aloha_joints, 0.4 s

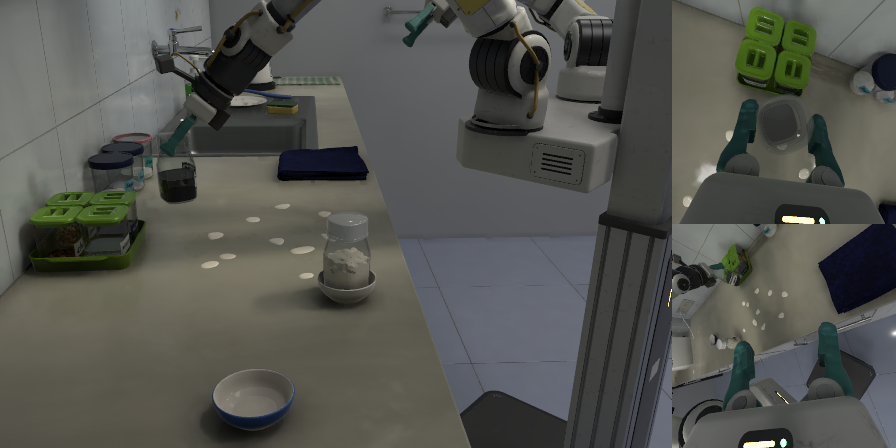R joints 55 79 120 134 101 -58 59, 356 52 326, 33 66 -67, 58 -71 -41, 72. L joints 73 35 30 101 -65 14 -126, 430 590 183, 44 48 -76, 74 -67 1, 55. Torso joints 703. Camera -446 1154 426, 63 -69 -36, -74 -68 0
[1.269, 0.617, 0.530, 1.755, -1.142, 0.246, -2.198, 0.76, 0.965, 1.373, 2.089, 2.338, 1.754, -1.009, 1.027, 1.00, 0.703]

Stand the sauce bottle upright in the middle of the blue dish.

[1.463, 0.525, 0.500, 1.847, -1.078, 0.218, -2.229, 0.62, 0.966, 1.374, 2.088, 2.339, 1.753, -1.009, 1.028, 1.00, 0.704]
